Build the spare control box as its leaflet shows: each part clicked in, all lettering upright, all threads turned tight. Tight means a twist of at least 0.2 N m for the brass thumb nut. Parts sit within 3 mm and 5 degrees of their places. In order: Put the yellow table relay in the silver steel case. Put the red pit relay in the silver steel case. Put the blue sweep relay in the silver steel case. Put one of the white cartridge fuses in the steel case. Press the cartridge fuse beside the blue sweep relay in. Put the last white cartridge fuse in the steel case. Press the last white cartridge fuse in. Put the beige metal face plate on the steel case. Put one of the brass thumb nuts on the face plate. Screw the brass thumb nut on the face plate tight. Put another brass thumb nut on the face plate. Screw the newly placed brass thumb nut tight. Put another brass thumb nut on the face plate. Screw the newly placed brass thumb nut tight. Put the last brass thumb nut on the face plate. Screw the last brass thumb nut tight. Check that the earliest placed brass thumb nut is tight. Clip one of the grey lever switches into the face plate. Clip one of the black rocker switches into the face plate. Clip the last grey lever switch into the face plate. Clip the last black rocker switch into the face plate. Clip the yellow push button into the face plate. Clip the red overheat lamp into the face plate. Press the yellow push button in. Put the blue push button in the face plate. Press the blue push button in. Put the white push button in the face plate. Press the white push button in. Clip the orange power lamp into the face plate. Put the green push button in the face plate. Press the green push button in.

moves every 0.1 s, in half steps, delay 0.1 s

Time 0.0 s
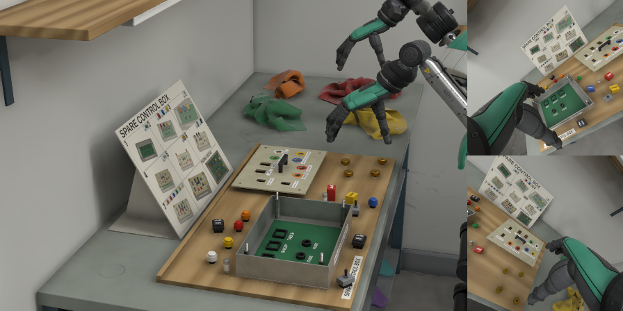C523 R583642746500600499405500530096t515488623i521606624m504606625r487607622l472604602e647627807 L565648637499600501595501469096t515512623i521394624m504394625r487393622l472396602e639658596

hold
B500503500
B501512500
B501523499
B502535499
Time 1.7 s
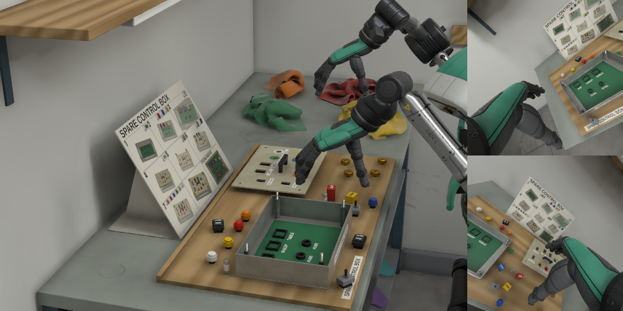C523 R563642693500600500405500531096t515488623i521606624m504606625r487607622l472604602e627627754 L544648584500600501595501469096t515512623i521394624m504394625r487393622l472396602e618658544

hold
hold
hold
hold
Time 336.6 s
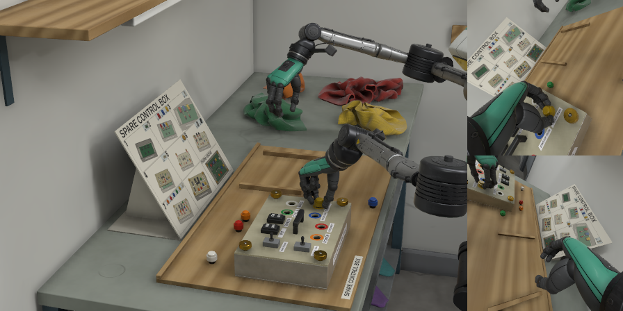C523 R533674757500600500422500437037t515521624i523572625m506573625r490540566l479539560e630648774 L546697660496600502566504425020t515470625i524434625m506435625r490457556l478458551e589643560

L500476500500500498500t500503500i500497500m500497500
L498474500497500496500t500504500i500499500m500499500r500502504l501502502e499480506
L498480500497500495500l501503503e497484507
L500488500497500495500m500499500r500502507l500502505e497488507
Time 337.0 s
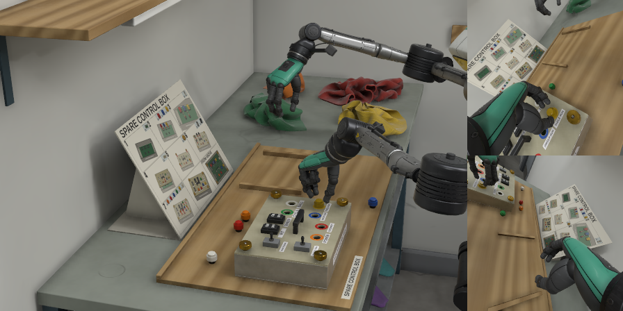C523 R533674757500600500422500437037t515521624i523572625m506573625r490540566l479539560e630648774 L546692660497600502567503425026t515473625i524432625m506432625r490457557l478459551e589641560

Lm500499500e498496502
Ll500500502
Lr500500502l501500502
Lr500500502
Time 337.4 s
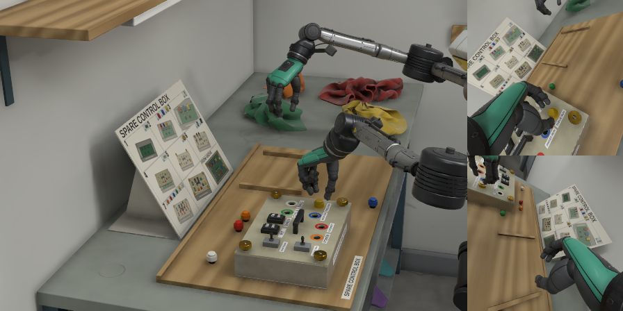C523 R533674757500600500422500437037t515521624i523572625m506573625r490540566l479539560e630648774 L546691660500600500567500425028t515474625i524432625m506431625r490459564l478461557e589639561

Lt500495499i500502500m500503500r500500503l501500503
L500500500t500493499i500504500m500505500l500500502
L500502498t500494500i500504500m500505500r500500501
Li500504500m500505500
L500502500t500497500i500504500m500505500
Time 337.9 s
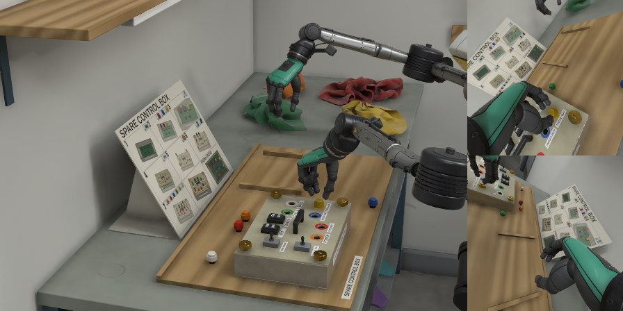C523 R533674757500600500422500437037t515521624i523572625m506573625r490540566l479539560e630648774 L546691660500600500567500425018t515469624i524435625m506436625r490459566l479461559e589640561

L500502500t500495500i500505500m500505500
L500504500i500505500m500505500
Lt500497500i500505500
L500502500t500492497i499504499m500504498r500500499l500500499
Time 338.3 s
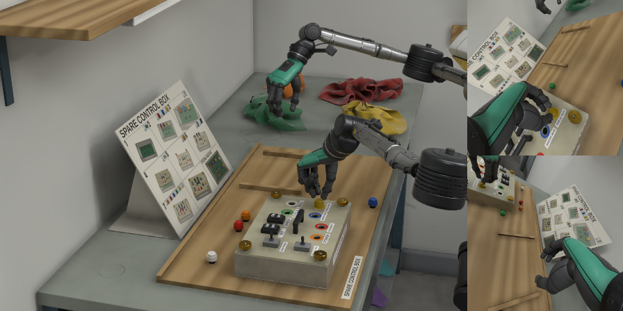C523 R533674757500600500422500437037t515521624i523572625m506573625r490540566l479539560e630648774 L546692660500600500567500425008t515464625i524441625m506442625r490459566l479461559e589640561

L502502500t500499500i500502500m500501500r500501500l501500500
L502504500
L500510500l500500501
L500518500
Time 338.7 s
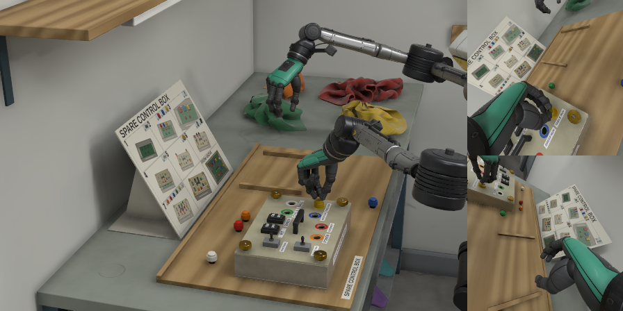C523 R533674757500600500422500437037t515521624i523572625m506573625r490540566l479539560e630648774 L546692660500600500567500425003t515461624i524444625m506444625r490460566l479461559e589640561

L502522500r500499500
L504528499
L504532497
L504534497m501496504
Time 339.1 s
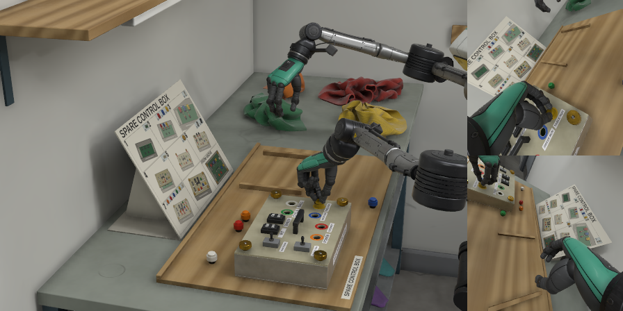C523 R534673757500600500422500437037t515521624i523572625m506573625r490540566l479539560e630648774 L545694661498600501567502425003t515463625i524444625m506447622r490460566l478461560e588641561

Lm501496504
L503530495m501495505
L503518495t500498499m501494505
L503504495i500499500m501494506
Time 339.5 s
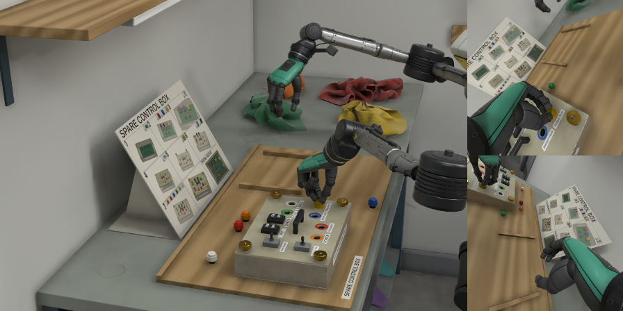C523 R534673757500600500422500437037t515521624i523572625m506573625r490540566l479539560e630648774 L545694661498600501567502425003t515463625i524444625m506446622r490459566l478461560e588641561

L504490497m501494506
L502478498m500494505
L500480500t499501501m500494503
L500490500i500501500m499501498
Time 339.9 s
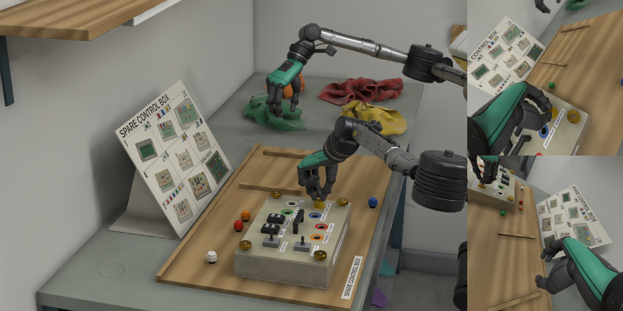C523 R533674757500600500422500437037t515521624i523572625m506573625r490540566l479539560e630648774 L546692660500600500567500425005t515461624i524443625m507441629r490459566l478461560e589641561

Lm500504497
Lm500504497
Lt500502500i500498500m500500499
L492494500t500507500i500492500m500493499
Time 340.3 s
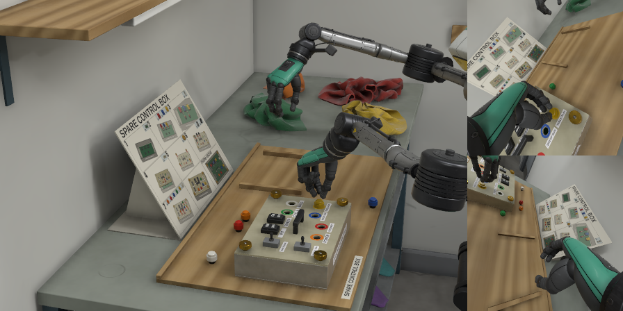C523 R533673757500600500422500437037t515521624i523572625m506573625r490540566l479539560e630648774 L546691660500600500567500425004t515463625i524444625m507443626r490459566l478461560e589640561

L480488500500502500500t500513500i500487500m500487500
L453488501500506500500t500512500i500487500m500488500
L427490500500508500500i500492500e480490524
L408496500500510500500e472492534
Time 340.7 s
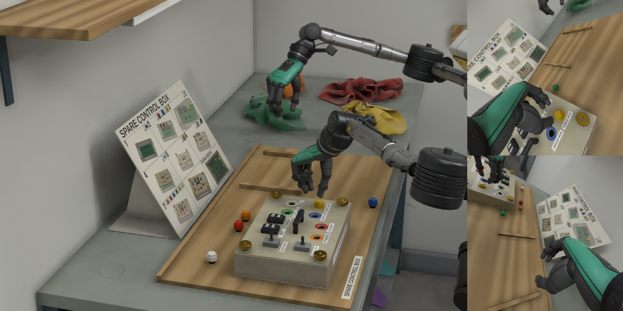C523 R533673757500600500422500437037t515521624i523572625m506573625r490540566l479539560e630648774 L540689660500600500565500424027t515474625i524432625m506432625r490459566l478461560e587640563

L398502500500510500500e467496541
L394510501500510500500
L394518499500510502500
L398526500500510502500
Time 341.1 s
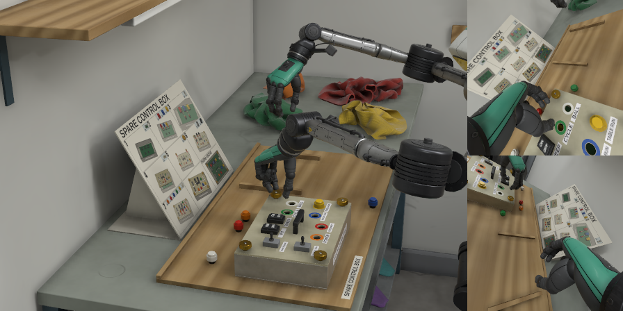C523 R533674757500600500422500437037t515521624i523572625m506573625r490540566l479539560e630648774 L519689661501600500559499419033t514477625i524429625m506429626r490459566l478461560e580639572

L408536500500510502500
L434546499e470526547
L461552500500504502500e485522527
L484542499
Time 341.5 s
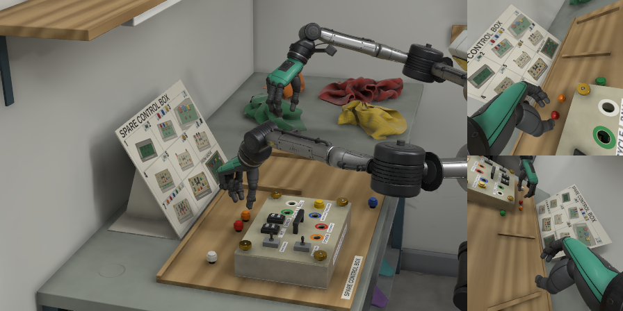C523 R533674757500600500422500437037t515521624i523572625m506573625r490540566l479539560e630648774 L500697661501600500553500415033t514477625i524429625m506429626r490459566l478461560e573645583

L496528499
L500512500
hold
hold
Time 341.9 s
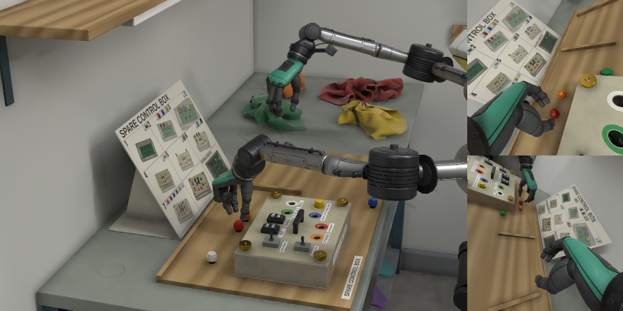C523 R533674757500600500422500437037t515521624i523572625m506573625r490540566l479539560e630648774 L498703661500600500552500415033t514477625i524429625m506429626r490459566l478461560e572647585

hold
hold
L502510500
L504520499
L504526499
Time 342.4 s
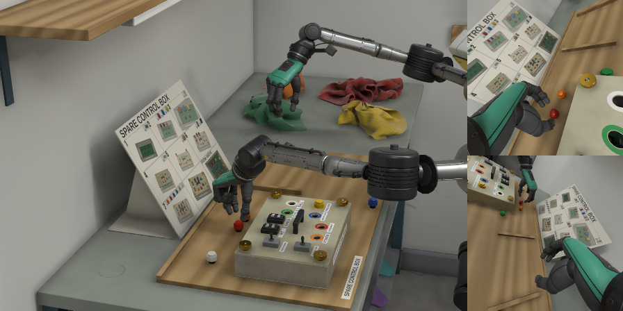C523 R533674757500600500422500437037t515521624i523572625m506573625r490540566l479539560e630648774 L498704661500600500553500415033t514477625i524429625m506429626r490459566l478461560e572648585

L502528500
L500524500
L500514500
L500506500
